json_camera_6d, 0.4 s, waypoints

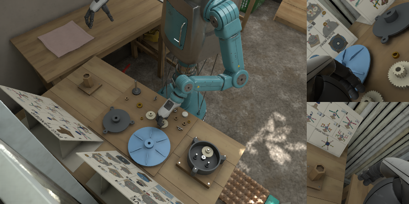R -266 -404 1104, -1 58 81, -88 38 -28, 96, tips 15 -12 123, 21 106 124, 4 106 125. L 51 89 1077, -3 60 80, 68 -57 46, 25, tips 16 -28 124, 21 -68 126, 4 -67 126. Camera 973, 1 -58 -81
{"right": {"position": [-0.266, -0.404, 1.104], "rotation": [0.475, 0.716, -0.511, -0.880, 0.381, -0.284], "gripper": 0.096, "thumb": [0.015, -0.012, 0.123], "index": [0.021, 0.106, 0.124], "middle": [0.004, 0.106, 0.125]}, "left": {"position": [0.051, 0.089, 1.077], "rotation": [-0.733, -0.558, 0.388, 0.679, -0.574, 0.458], "gripper": 0.025, "thumb": [0.016, -0.028, 0.124], "index": [0.021, -0.068, 0.126], "middle": [0.004, -0.067, 0.126]}}

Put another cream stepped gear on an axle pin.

{"right": {"position": [-0.265, -0.404, 1.104], "rotation": [0.475, 0.716, -0.511, -0.880, 0.381, -0.284], "gripper": 0.096, "thumb": [0.015, -0.012, 0.123], "index": [0.021, 0.106, 0.124], "middle": [0.004, 0.106, 0.125]}, "left": {"position": [0.051, 0.097, 1.088], "rotation": [-0.734, -0.558, 0.387, 0.679, -0.574, 0.459], "gripper": 0.011, "thumb": [0.016, -0.033, 0.124], "index": [0.021, -0.059, 0.126], "middle": [0.004, -0.057, 0.126]}}
